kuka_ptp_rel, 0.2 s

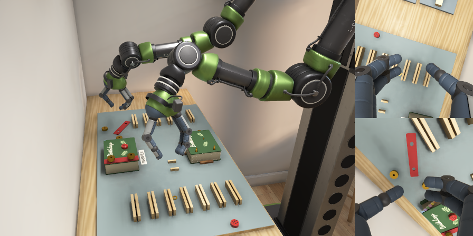R joints -2 31 54 154 53 43, 709 -237 941, 0 0 -100, -86 51 0, 30, tips 0 -24 130, 12 23 131, -12 23 131. L joints -8 14 96 147 74 10, 599 260 1053, -5 41 -91, 98 19 4, 39, tips 0 29 145, 12 -28 146, -12 -28 147. Torso joints 789. Base. Camera 726 867 1484, -21 -85 -48, -97 23 1

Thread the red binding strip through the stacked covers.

R: PTP_REL {A1 0.06, A2 0.01, A3 -0.04, A4 0.01, A5 -0.07, A6 -0.03}
R: GRIP(29.8)
L: GRIP(39.2)
SET_torso({t1 -18.0})
